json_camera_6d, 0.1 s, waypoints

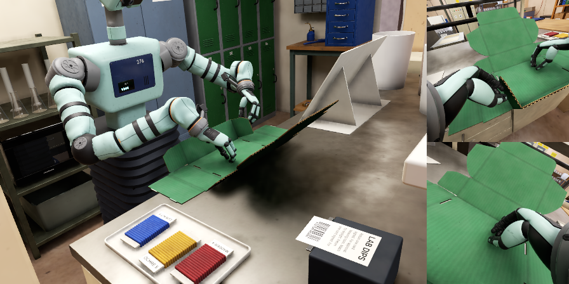R 47 45 997, 39 73 56, 71 15 -69, 7, tips 13 29 104, 18 49 105, 3 50 105. L 105 -72 1139, -34 94 -3, -72 -24 65, 7, tips 13 -30 104, 17 -49 106, 3 -49 105. Base. Camera 456, -9 -91 -39
{"right": {"position": [0.047, 0.045, 0.997], "rotation": [0.592, -0.661, 0.460, 0.708, 0.154, -0.690], "gripper": 0.007, "thumb": [0.013, 0.029, 0.104], "index": [0.018, 0.049, 0.105], "middle": [0.003, 0.050, 0.105]}, "left": {"position": [0.105, -0.072, 1.139], "rotation": [-0.606, -0.245, -0.757, -0.719, -0.237, 0.653], "gripper": 0.007, "thumb": [0.013, -0.030, 0.104], "index": [0.017, -0.049, 0.106], "middle": [0.003, -0.049, 0.105]}, "base": [0.000, 0.000, 0.000]}

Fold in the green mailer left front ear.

{"right": {"position": [0.048, 0.052, 1.002], "rotation": [0.589, -0.670, 0.452, 0.711, 0.164, -0.684], "gripper": 0.011, "thumb": [0.013, 0.029, 0.104], "index": [0.017, 0.049, 0.105], "middle": [0.003, 0.056, 0.109]}, "left": {"position": [0.080, -0.052, 1.112], "rotation": [-0.591, -0.068, -0.804, -0.724, -0.394, 0.566], "gripper": 0.008, "thumb": [0.013, -0.029, 0.104], "index": [0.018, -0.050, 0.105], "middle": [0.003, -0.049, 0.105]}, "base": [0.000, 0.000, -0.001]}
